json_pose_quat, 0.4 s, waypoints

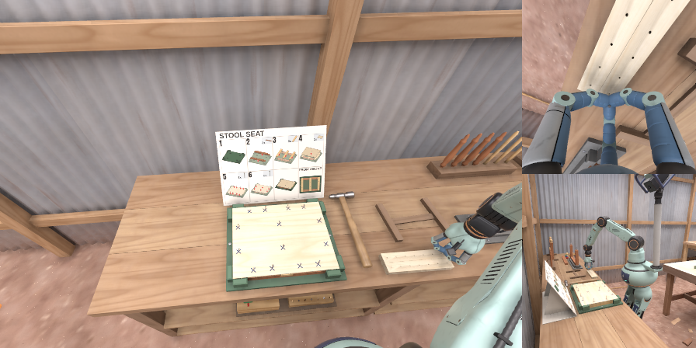R 312 -441 815, 0 0 -100, 100 -2 0, 0, tips 0 -6 132, 6 3 133, -5 4 132. Base. Head -5 48. Camera 48 203 1564, 67 -6 -74, -9 -100 0
{"arm": {"position": [0.312, -0.441, 0.815], "rotation": [0.000, 0.715, 0.699, 0.000], "gripper": 0.000, "thumb": [0.000, -0.006, 0.132], "index": [0.006, 0.003, 0.133], "middle": [-0.005, 0.004, 0.132]}, "base": [0.000, 0.000, 0.000], "head": [-0.086, 0.839]}

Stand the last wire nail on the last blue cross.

{"arm": {"position": [0.312, -0.436, 0.882], "rotation": [0.001, 0.709, 0.705, 0.000], "gripper": 0.020, "thumb": [0.000, 0.012, 0.116], "index": [-0.018, -0.011, 0.106], "middle": [0.018, -0.011, 0.106]}}
